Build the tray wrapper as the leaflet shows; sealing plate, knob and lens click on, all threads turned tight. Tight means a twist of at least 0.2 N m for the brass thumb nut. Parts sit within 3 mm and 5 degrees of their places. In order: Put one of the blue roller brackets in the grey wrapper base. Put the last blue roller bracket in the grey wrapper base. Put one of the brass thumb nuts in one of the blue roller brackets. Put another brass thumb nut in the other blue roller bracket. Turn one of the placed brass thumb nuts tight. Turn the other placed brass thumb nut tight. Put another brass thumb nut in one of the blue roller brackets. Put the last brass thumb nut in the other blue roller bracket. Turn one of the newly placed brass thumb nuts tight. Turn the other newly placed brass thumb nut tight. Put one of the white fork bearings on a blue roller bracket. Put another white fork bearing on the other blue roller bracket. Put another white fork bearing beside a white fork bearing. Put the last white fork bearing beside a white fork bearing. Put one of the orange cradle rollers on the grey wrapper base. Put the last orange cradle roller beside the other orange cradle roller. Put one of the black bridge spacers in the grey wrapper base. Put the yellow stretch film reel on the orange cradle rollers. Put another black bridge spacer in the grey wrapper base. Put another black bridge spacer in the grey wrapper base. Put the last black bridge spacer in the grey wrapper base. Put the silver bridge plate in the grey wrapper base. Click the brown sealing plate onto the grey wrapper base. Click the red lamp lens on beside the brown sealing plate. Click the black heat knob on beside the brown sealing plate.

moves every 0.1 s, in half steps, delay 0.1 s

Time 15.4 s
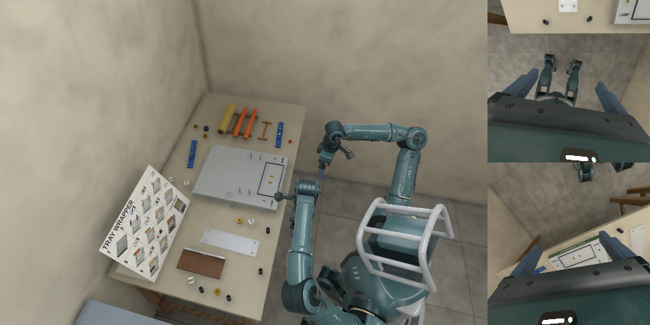C551 R573758448501600500452500412110e647716446 L538750378500600499548501588110e527708305

hold
B501499500
B503497499
B506494497
B510490496
B513486495
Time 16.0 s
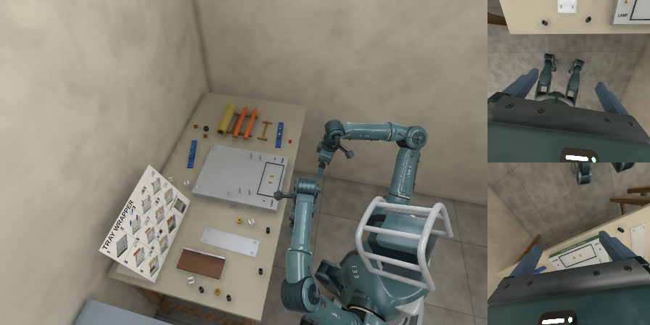C551 R573758451500600500451500413110e647716449 L537750382500600499548501588110e526708309

B516483494
B518481492
B521478491
B524475490
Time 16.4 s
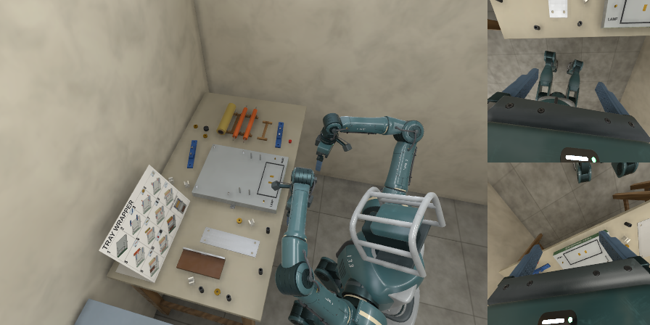C551 R573758461501600500450500414110e646716460 L536750392500600499550501587110e522708322

B527473489
B529470488
B530468487
B532466486
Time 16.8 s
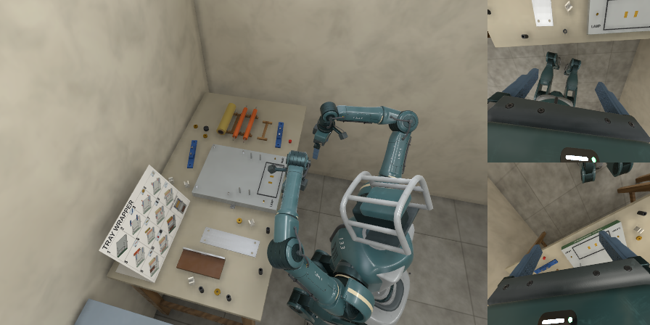C551 R572758478501600500447500415110e646716475 L533750411500600499553501585110e517708342

B534465486
B535463486
B536462485
B537461484
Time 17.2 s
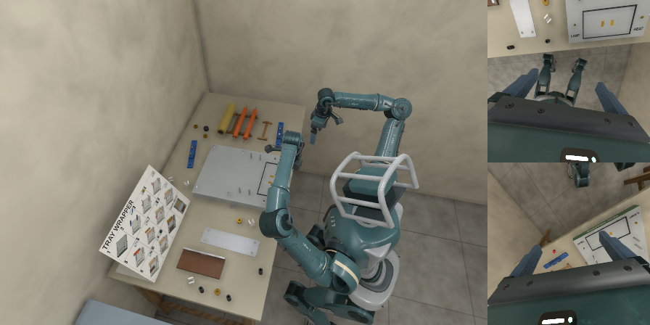C551 R574758504501600500443500418110e647716495 L531750439500600499557501582110e512708367

B538460484
B538459484
B538459484
B538460484
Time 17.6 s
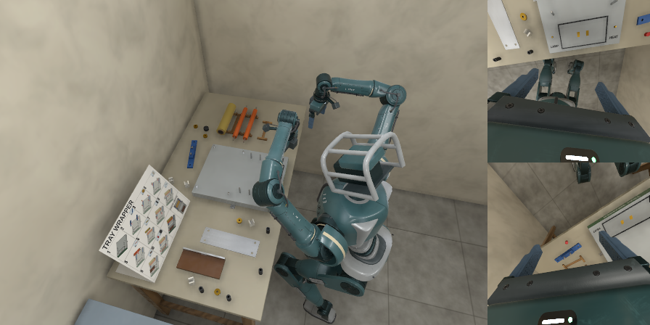C551 R576758529501600500439500421110e649716516 L530750466500600499561501579110e508708395

B538461484
B537461485
B536462485
B535463486
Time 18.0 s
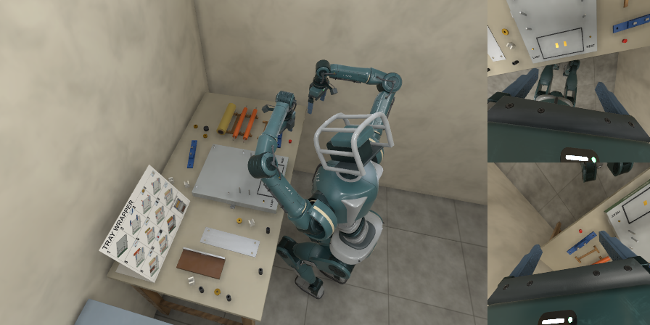C551 R579758553501600500435500424110e651716537 L531750492500600499564501577110e505708423

B534465486
B532467487
B529469487
B527471488
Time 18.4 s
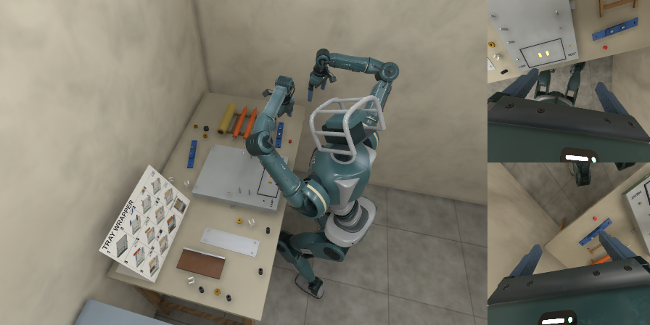C551 R582758571501600500432500426110e654716554 L532750512500600499567501574110e504708446

B525474489
B523476491
B520479492
B518482493
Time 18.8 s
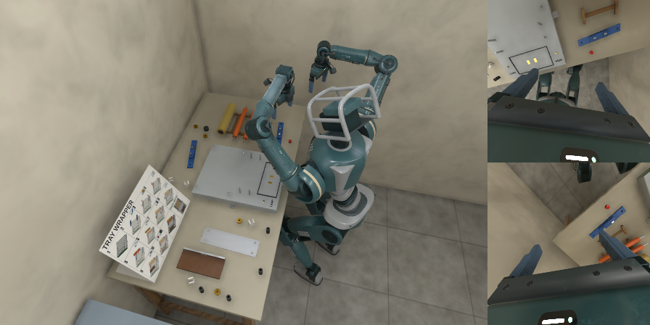C551 R586758587501600500430500428110e657716567 L533750529500600499569501572110e503708464

B515485494
B512488495
B508491496
B505495498
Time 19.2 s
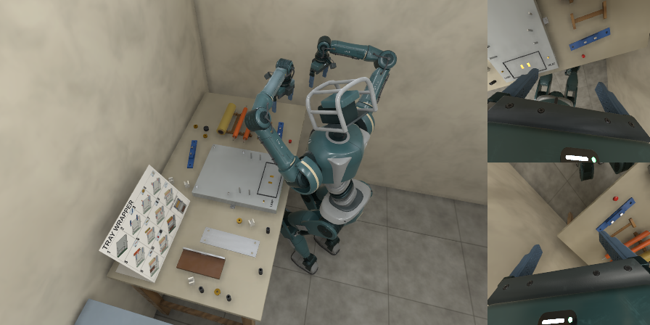C551 R588758596501600500429500430110e658716574 L534750539500600499571501571110e503708473

hold
hold
hold
hold
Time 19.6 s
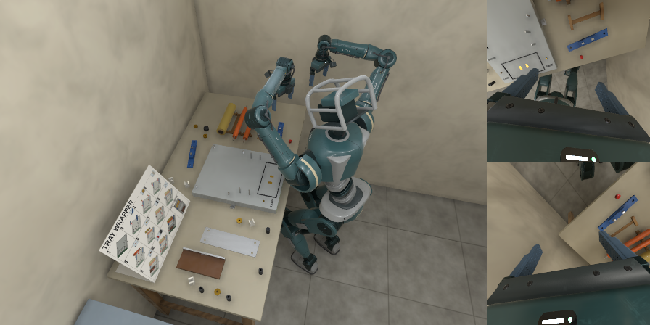C551 R588758596501600500429500430110e658716574 L534750540500600499571501571110e503708473

hold
hold
L489498498500498500494
L473498499500496502500
L447502498501492506500
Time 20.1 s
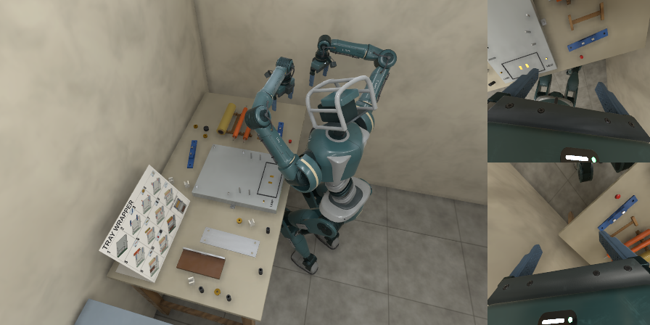C551 R588758596501600500429500430110e658716574 L533749540500600499570501571104e502708472

L422508497500488508500
L403520495500486508500
L395532494502484510500e466516472
L395542494502482510500e468516472
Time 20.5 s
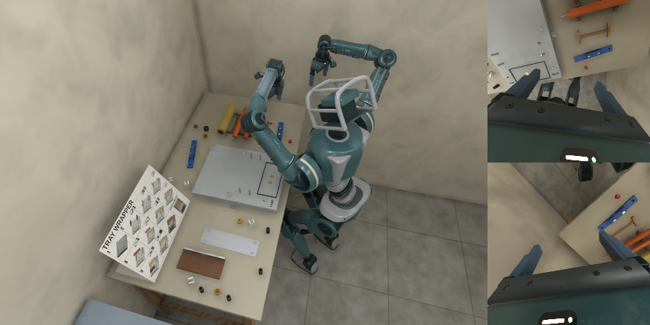C551 R588758596501600500429500430110e658716574 L513753539493600500562504578104e496711468

L397548494502482510500e469520476
L399554495502484512500
L401558495502484512500
L405560494502482512500
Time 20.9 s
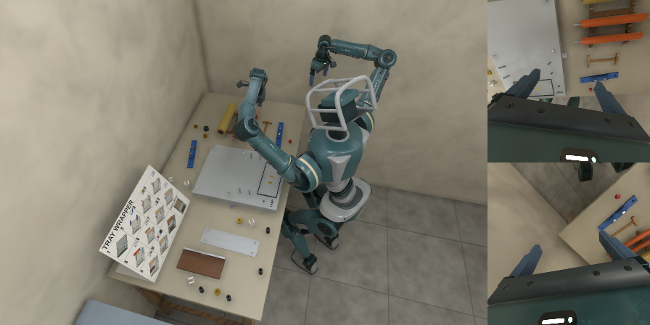C551 R588758596501600500429500430110e658716574 L494763538487599500553507585104e489716463

L405562494504482511500
L407564496504484511500
L407566496504484509500
L407568496504482509500e479528496
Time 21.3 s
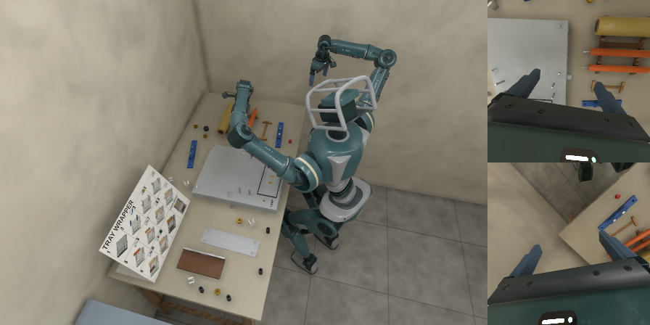C551 R588758596500600500429500430110e658716574 L474777536479598500541509591104e483723461

L407568494504482511500e481528498
L409566493506484511500e482530500
L409566495506484511500
L407564496506484511500
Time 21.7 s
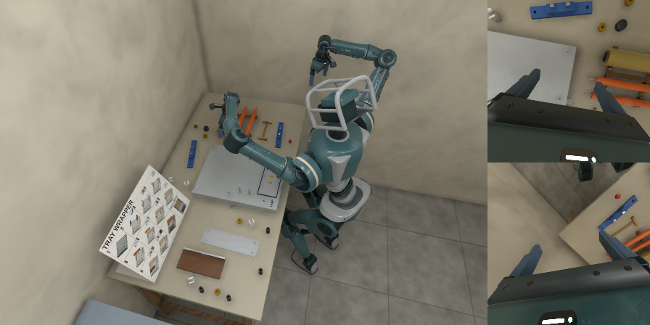C551 R588758596501600500429500430110e658716574 L454791535472596500528508596104e479730461

L407564496506484511500e477550507
L405562494506484511500e477558507
L403560493506484511500
L399554495508484511500
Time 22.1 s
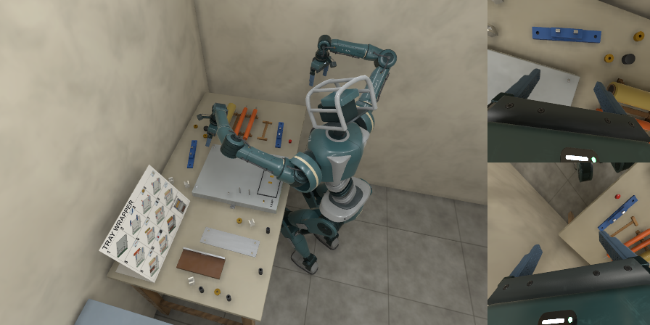C551 R588758596501600500429500430110e658716574 L431806534464593501515505599104e474741463

L401548495508484511500
L411538495506486509500
L426526496505490507500
L451514499505494505500
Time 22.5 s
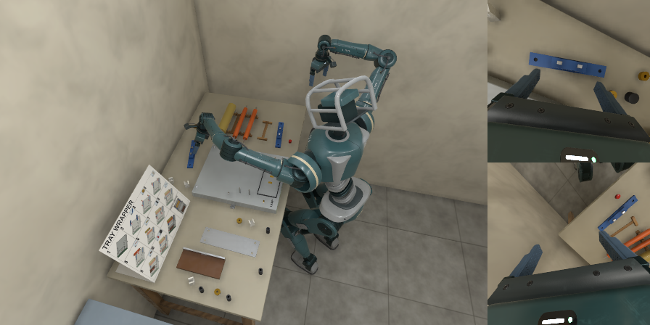C551 R588758596501600500429500430110e658716574 L413814532459591500505502600104e473751469

L472506501503496504500
hold
hold
L500500500
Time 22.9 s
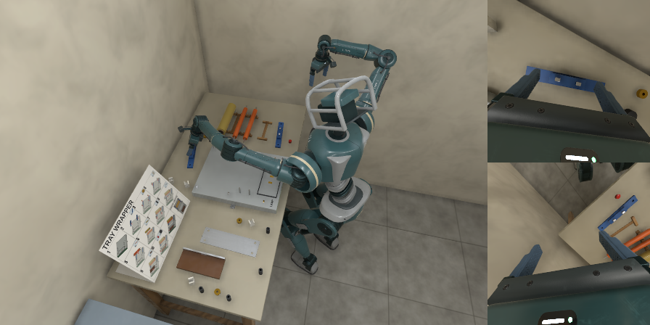C551 R588758596501600500429500430110e658716574 L408816533457590501502500600104e473753471

hold
L500500500
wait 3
R504500501500502500500
R509500504500506502500
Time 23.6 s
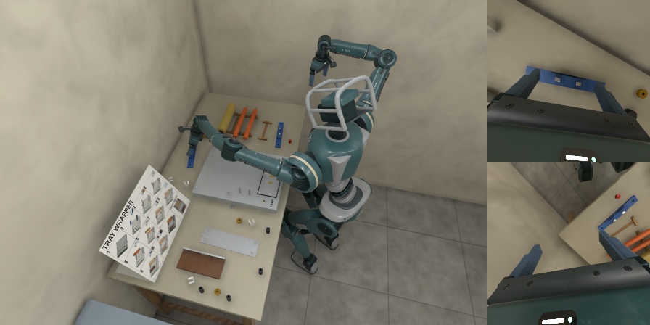C551 R588758596501600500429500430110e658716574 L408816533457590501502500600104e473753471

R516502507499512504500
R522504510497516505500
R529506513497520507500e529514494
R531508514497524507500e535518491
